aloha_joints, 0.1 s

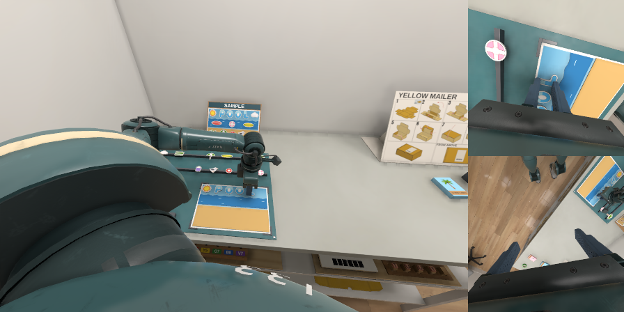R joints 152 16 -122 77 -32 99 -132, 407 -85 504, 0 0 -100, 0 100 0, 110. L joints 48 60 -67 104 -113 81 -8, 414 305 18, 0 0 -100, -76 -65 0, 23. Torso joints 467. Base. Head 45 42. Camera 88 59 548, 53 52 -67, 71 -71 0
[0.833, 1.047, -1.163, 1.819, -1.966, 1.420, -0.138, 0.21, 2.652, 0.272, -2.130, 1.336, -0.559, 1.721, -2.308, 1.00, 0.467, 0.000, 0.000, 0.000, 0.785, 0.735]

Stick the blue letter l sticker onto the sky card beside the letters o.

[0.850, 1.102, -1.140, 1.861, -1.928, 1.442, -0.152, 0.34, 2.653, 0.272, -2.129, 1.337, -0.558, 1.722, -2.307, 1.00, 0.467, 0.000, 0.000, 0.000, 0.784, 0.734]
